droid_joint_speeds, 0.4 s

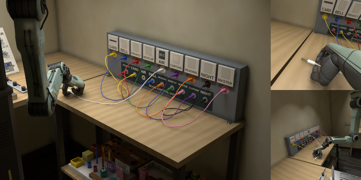R joints -48 -1 102 -17 -61 62, 455 381 798, 1 41 -91, 100 -5 -1, 7, tips 22 38 128, 24 75 130, 8 52 89, -13 49 80. Torso joints 666. Camera -502 -1263 1620, 60 70 -39, 76 -66 0

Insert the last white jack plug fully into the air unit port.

[0.00, 0.00, 0.00, 0.00, 0.00, 0.00, 0.99, 0.000, 0.012, 0.000, 0.000, -0.013, 0.000, 0.000, 0.000, 0.000, 0.000, 0.000, 0.000, 0.000]
